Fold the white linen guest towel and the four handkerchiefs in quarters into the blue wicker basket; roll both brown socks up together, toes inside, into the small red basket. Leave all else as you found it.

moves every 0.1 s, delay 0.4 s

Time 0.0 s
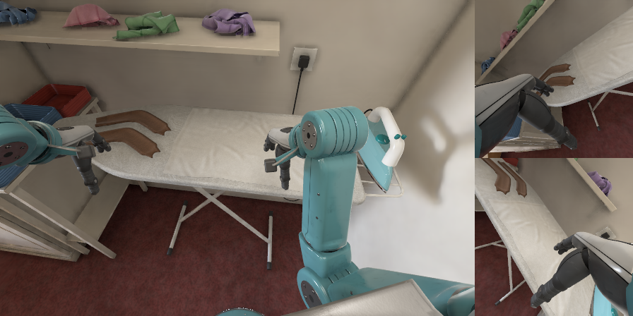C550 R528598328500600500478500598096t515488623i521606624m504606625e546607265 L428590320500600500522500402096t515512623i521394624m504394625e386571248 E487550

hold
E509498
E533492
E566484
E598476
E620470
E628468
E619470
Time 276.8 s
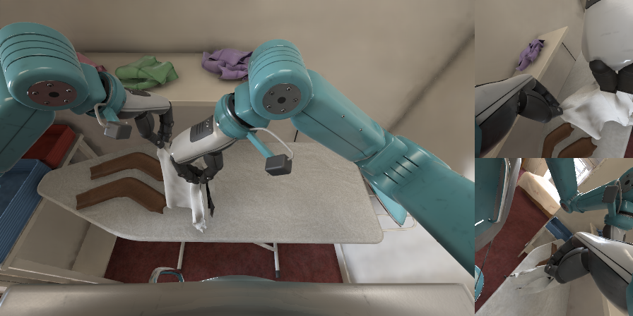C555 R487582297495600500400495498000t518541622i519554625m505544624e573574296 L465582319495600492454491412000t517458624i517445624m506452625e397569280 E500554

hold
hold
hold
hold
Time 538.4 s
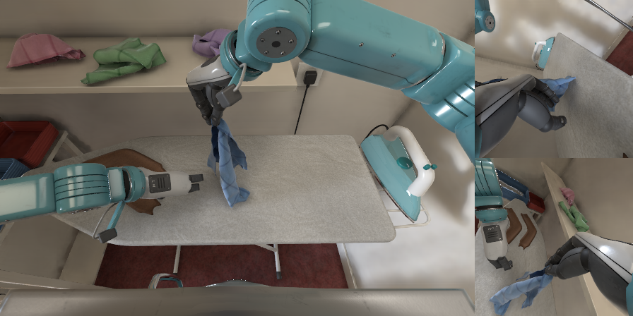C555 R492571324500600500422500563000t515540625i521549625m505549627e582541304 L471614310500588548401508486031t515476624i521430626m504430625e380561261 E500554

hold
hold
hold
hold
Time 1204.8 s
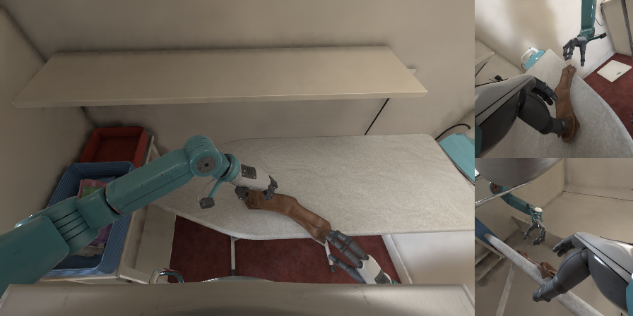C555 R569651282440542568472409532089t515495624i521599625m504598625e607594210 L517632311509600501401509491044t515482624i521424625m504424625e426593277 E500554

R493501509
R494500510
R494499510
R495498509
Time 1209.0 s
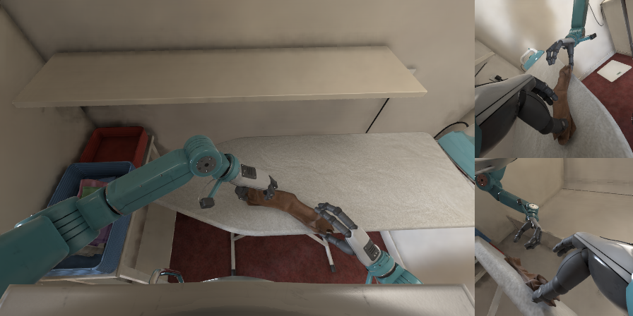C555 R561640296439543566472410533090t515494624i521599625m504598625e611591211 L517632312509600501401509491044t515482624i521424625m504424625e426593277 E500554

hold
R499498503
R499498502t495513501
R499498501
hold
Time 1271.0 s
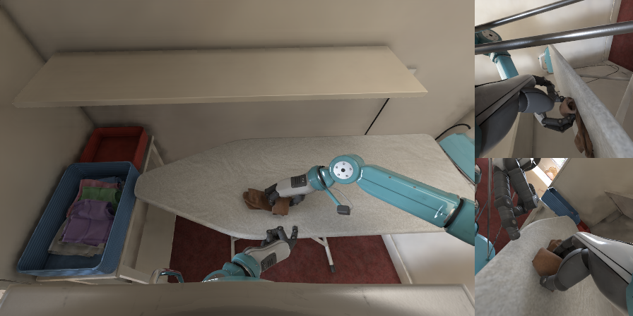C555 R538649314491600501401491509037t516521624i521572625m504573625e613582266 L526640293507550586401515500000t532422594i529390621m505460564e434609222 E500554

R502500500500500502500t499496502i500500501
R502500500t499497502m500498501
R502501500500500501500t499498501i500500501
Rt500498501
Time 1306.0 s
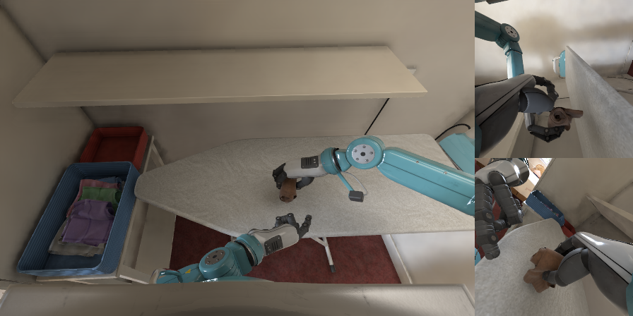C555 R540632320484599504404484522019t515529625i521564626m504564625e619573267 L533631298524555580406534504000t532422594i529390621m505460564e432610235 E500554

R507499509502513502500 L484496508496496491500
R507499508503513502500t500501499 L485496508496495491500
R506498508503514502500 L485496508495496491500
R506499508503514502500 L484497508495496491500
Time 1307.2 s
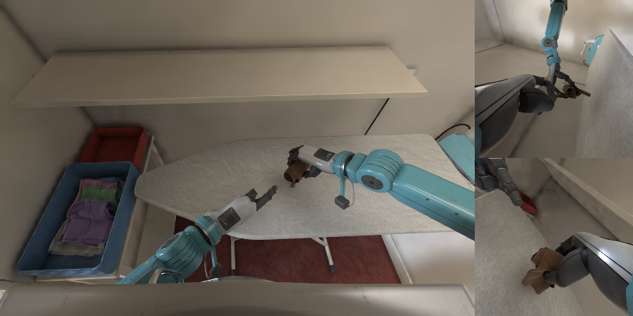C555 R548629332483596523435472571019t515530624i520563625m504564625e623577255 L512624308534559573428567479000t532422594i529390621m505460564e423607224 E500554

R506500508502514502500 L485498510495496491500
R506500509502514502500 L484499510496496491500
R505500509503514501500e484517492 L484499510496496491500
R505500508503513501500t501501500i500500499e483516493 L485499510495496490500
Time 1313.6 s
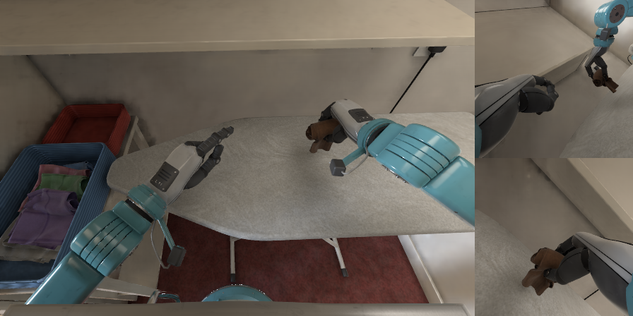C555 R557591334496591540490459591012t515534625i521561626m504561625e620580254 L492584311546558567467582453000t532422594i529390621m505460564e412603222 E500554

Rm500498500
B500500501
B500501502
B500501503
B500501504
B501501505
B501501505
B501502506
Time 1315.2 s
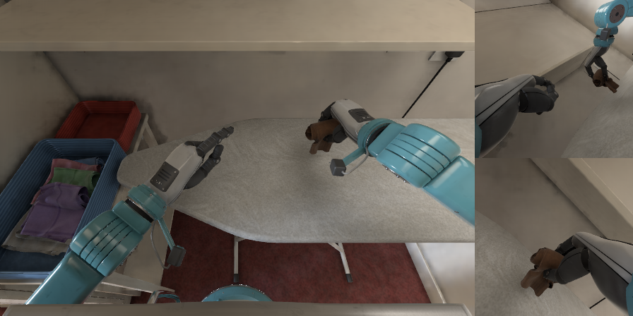C555 R557591334496591540490459591012t515533625i521561626m504561626e620580254 L492584311547558567467582453000t532422594i529390621m505460564e412603222 E500554

Rt500503499 B501504516
B501504516
B502504517
B502505518
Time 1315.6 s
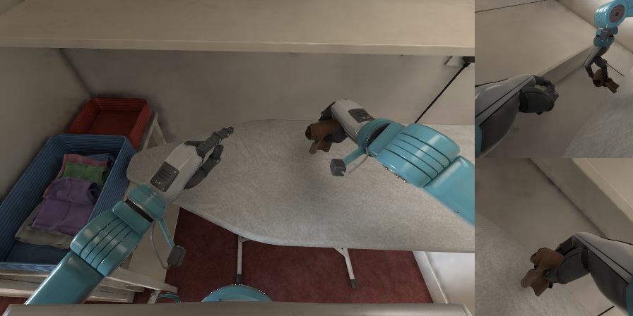C555 R557591334496591540490459591012t515533625i521561626m504561626e620580254 L492584311547558567467582453000t532422594i529390621m505460564e412603222 E500554

B501505519
B501505519
B502505520
B502505520
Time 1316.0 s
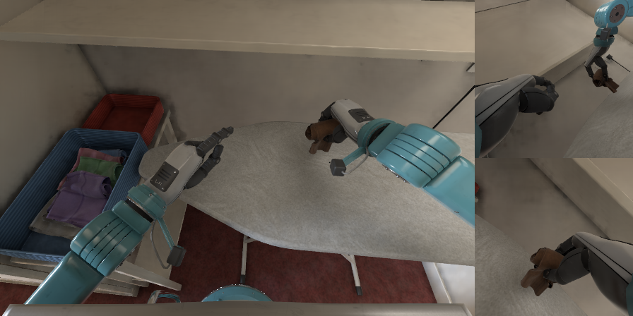C555 R557591334496591540490459591012t515533625i521561626m504561626e620580254 L492584311547558567467582453000t532422594i529390621m505460564e412603222 E500554

B502505521
B501505522
B501505522
B502505522
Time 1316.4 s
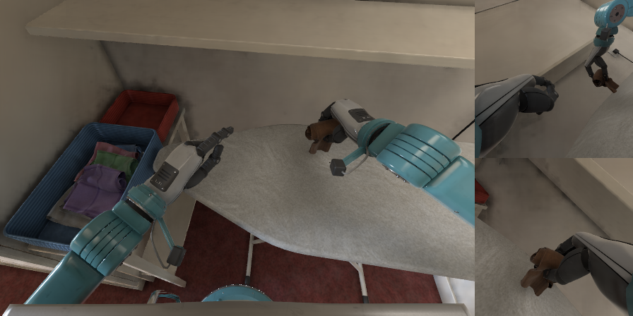C555 R557591334496591540490459591012t515533625i521561626m504561626e620580254 L492584311547558567467582453000t532422594i529390621m505460564e412603222 E500554

B502506523
B502506523
B502506523
B502506524
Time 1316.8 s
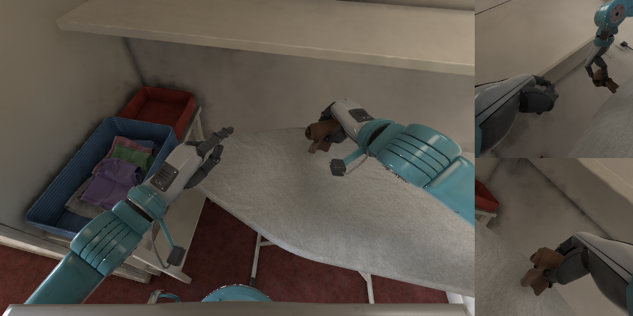C555 R557591334496591540490459591012t515533625i521561626m504561626e619580255 L492584311547558567467582453000t532422594i529390621m505460564e411603221 E500554

B502506524
B502506524
B501506524
B501506524
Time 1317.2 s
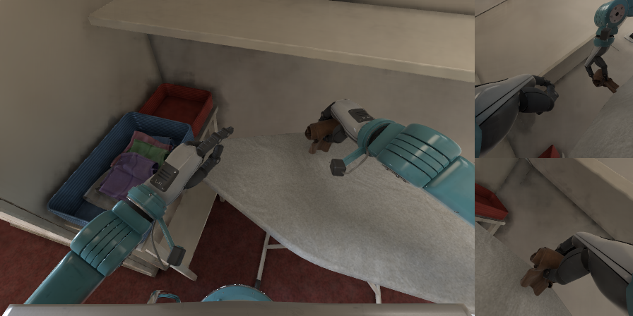C555 R557591334496591540490459591012t515533625i521561626m504561626e620580254 L492584311547558567467582453000t532422594i529390621m505460564e412603222 E500554

B502506524
B502506525
B502506525
B502506524
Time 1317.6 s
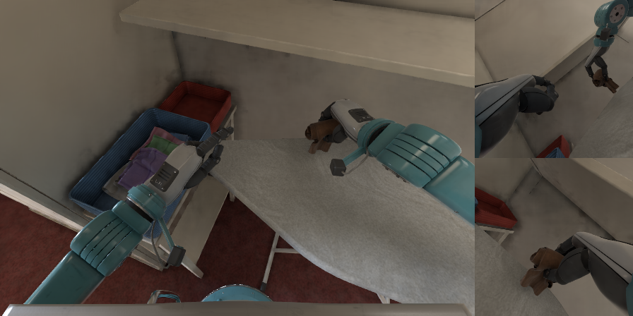C555 R557591334496591540490459591012t515533625i521561626m504561626e620580254 L492584311547558567467582453000t532422594i529390621m505460564e412603222 E500554

B502505523
B502505523
B502506523
B502506523
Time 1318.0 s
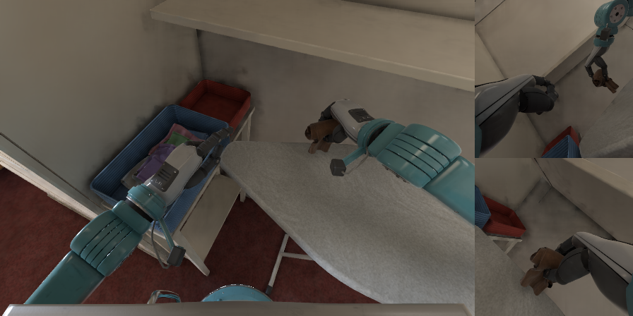C555 R557591334496591540490459591012t515533625i521561626m504561626e619580255 L492584311547558567467582453000t532422594i529390621m505460564e411603221 E500554

B501506523
B501505522
B502505521
B502505521
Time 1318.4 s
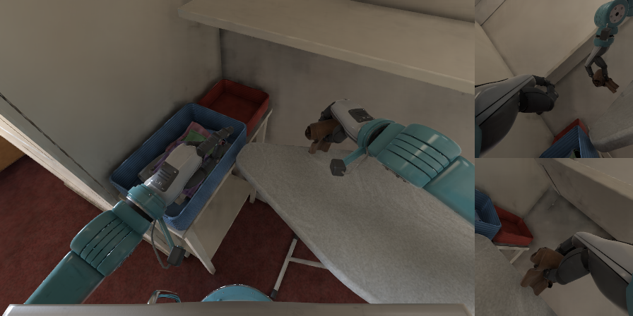C555 R557591334496591540490459591012t515533625i521561626m504561626e620580254 L492584311546558567467582453000t532422594i529390621m505460564e411603222 E500554

B502505521
B501505520
B501505519
B502505518
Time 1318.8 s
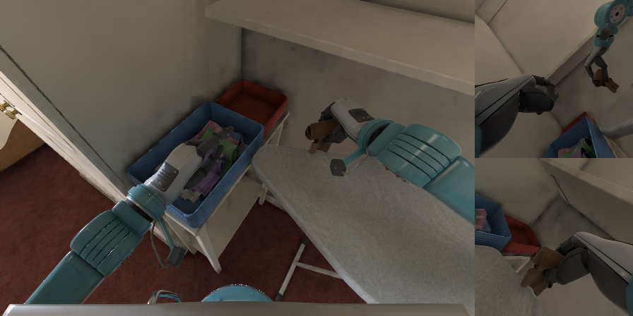C555 R557591334496591540490459591012t515533625i521561626m504561626e620580254 L492584311547558567467582453000t532422594i529390621m505460564e412603222 E500554

B502504518
B501504517
B501504516
B501504515
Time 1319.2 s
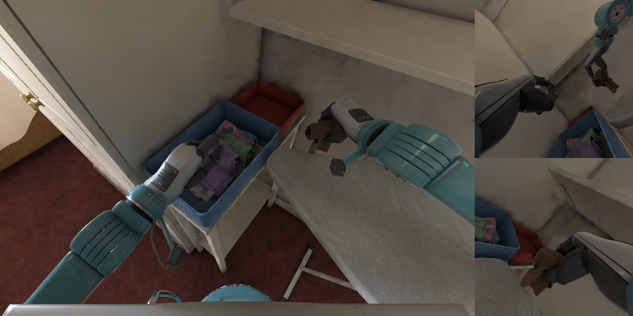C555 R557591334496591540490459591012t515533625i521561626m504561626e620580254 L492584311547558567467582453000t532422594i529390621m505460564e412603222 E500554

B501504515
B501503514
B501503513
B501503512
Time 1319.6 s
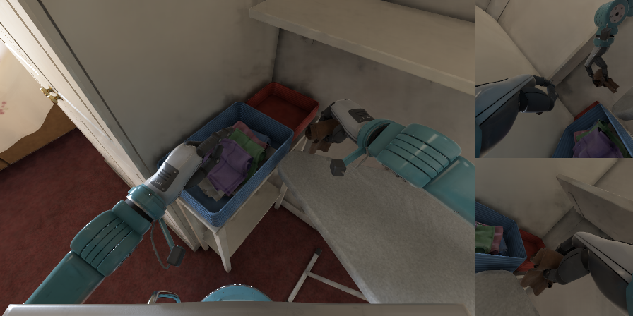C555 R557591334496591540490459591012t515533625i521561626m504561626e620580254 L492584311547558567467582453000t532422594i529390621m505460564e412603222 E500554

B501503511
B501502510
B501502509
B501502508
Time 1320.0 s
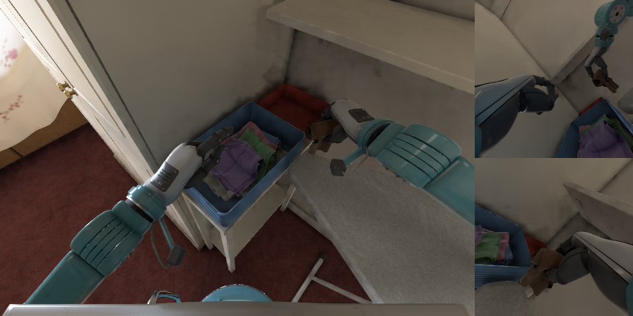C555 R557591334496591540490459591012t515533625i521561626m504561626e620580254 L492584311547558567467582453000t532422594i529390621m505460564e412603222 E500554

B500502507
B500502505
B500501504
B501501504
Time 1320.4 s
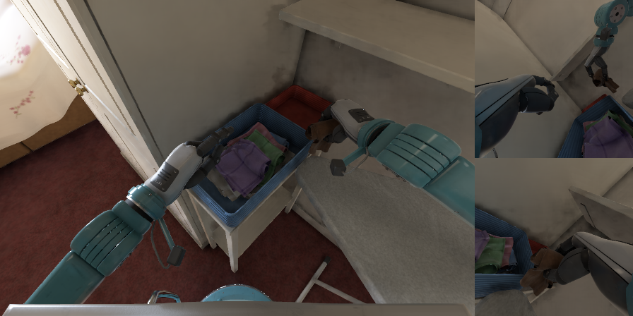C555 R557591334496591540490459591012t515533625i521561626m504561626e620580254 L492584311547558567467582453000t532422594i529390621m505460564e412603222 E500554

hold
B500500501
hold
hold
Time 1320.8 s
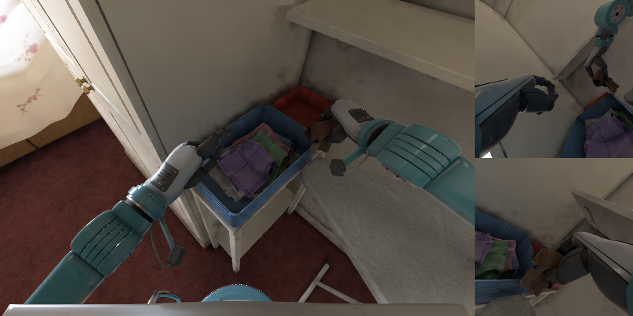C555 R557591334496591540490459591012t515533625i521561626m504561626e620580254 L492584311547558567467582453000t532422594i529390621m505460564e412603222 E500554

hold
hold
hold
hold
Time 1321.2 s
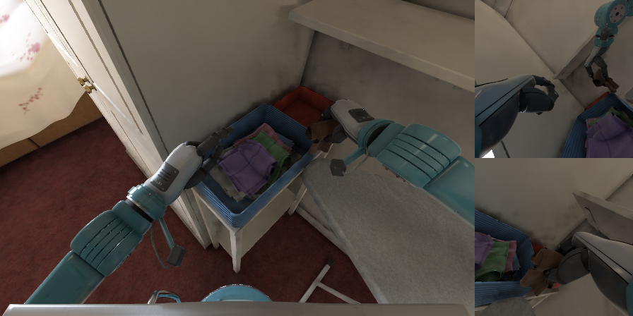C555 R557591334496591540490459591012t515533625i521561626m504561626e620580254 L492584311547558567467582453000t532422594i529390621m505460564e412603222 E500554

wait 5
R501499503
R502499506501500500500
R503498509502500500500
R504497512503501500500
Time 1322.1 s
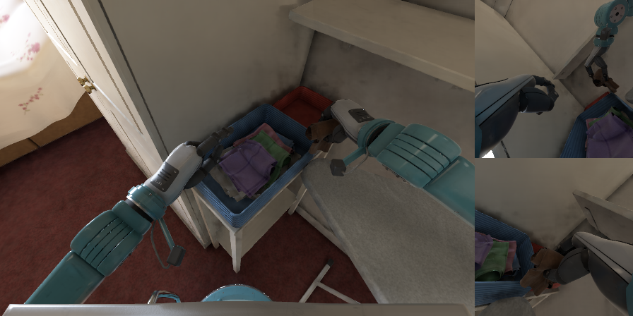C555 R557591334496591540490459591012t515533625i521561626m504561626e620580254 L492584311547558567467582453000t532422594i529390621m505460564e412603222 E500554

R505497516504501501500
R506498517504500501500
R506499518504500500500
R505499518504501500500
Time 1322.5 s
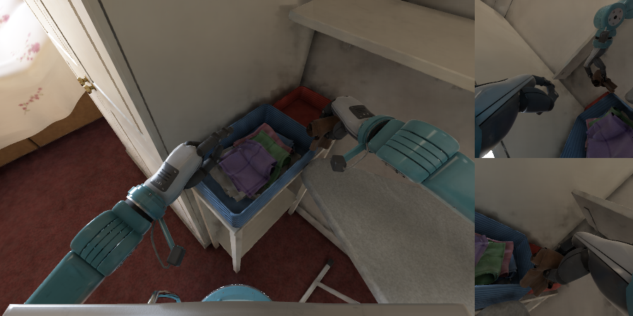C555 R557590336496591542490458590012t515533625i521561626m504560626e620580255 L492584311546558567467582453000t532422594i529390621m505460564e412603222 E500554

R504500518504501501500
R504500518504501501500
R504500517504501500500
R503501517503500500500
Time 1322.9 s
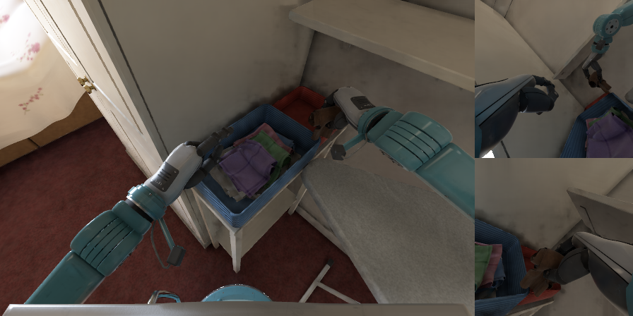C555 R560589345496588547491453588012t515533625i521561626m504561626e619580256 L492584311546558567467582453000t532422594i529390621m505460564e412603222 E500554

R503502518502500500500
R503503519502501500500
R503504519503501500500
R502506518
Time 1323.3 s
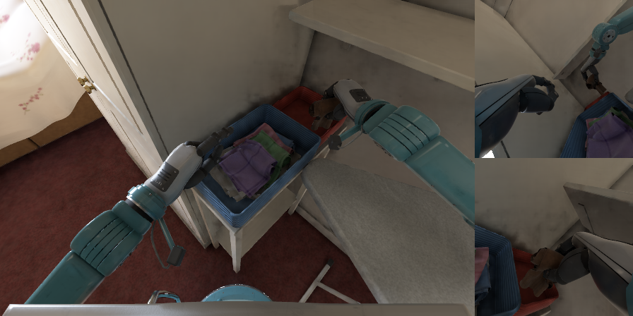C555 R562589352496586552493448585012t515533625i521561626m504561626e617581258 L492584311546558567467582453000t532422594i529390621m505460564e412603222 E500554

R502507518502500500500
R502506518502500500500
R501507517502500500500e494501507
R501508517502501501500e493501507
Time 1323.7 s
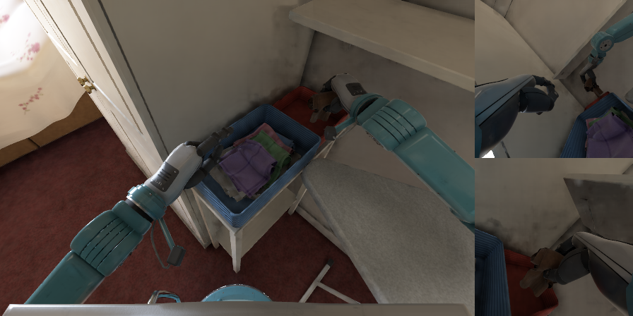C555 R563591361496584555493445583012t515533625i521561626m504561626e614583261 L492584311546558567467582453000t532422594i529390621m505460564e412603222 E500554

R501507518
R501507518500500500500
R500508519498500499500
R501508520498500499500
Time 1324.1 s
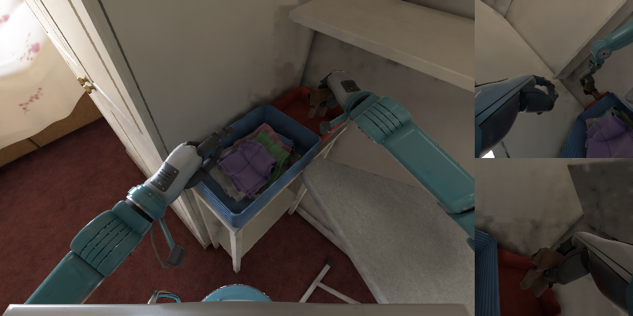C555 R564594369496582557494443582012t515533625i521561626m504561626e611584264 L492584311546558567467582453000t532422594i529390621m505460564e412603222 E500554

R500508520498500500500
R500509520497500500500
R499510519497500500500
R500511517498500500500
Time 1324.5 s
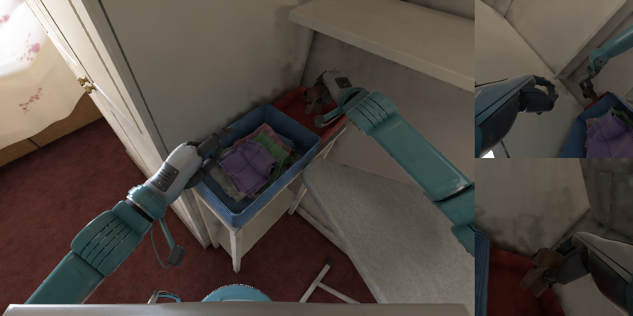C555 R564598378497583556494444583012t515533625i521561626m504561626e607583269 L492585311546558567467582453000t532422594i529390621m505460564e412603222 E500554

R500512514498500500500
R500512511498500500500
R500513507497500500500
R500514504496500500500
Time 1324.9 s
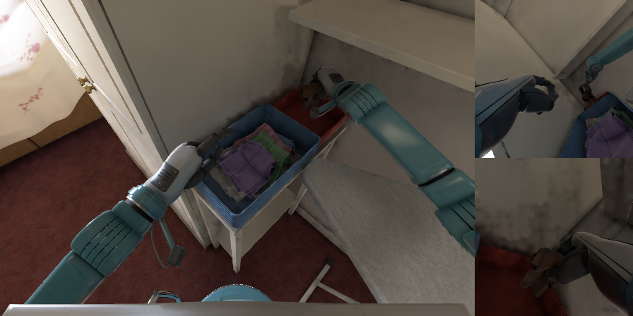C555 R564601385497585553494447585012t515533625i521561626m504561626e602582275 L492585311546558567467582453000t532422594i529390621m505460564e412603222 E500554

R499515502496500499500
R500515502496500499500
R500512501497500500500
R500508500498500500500
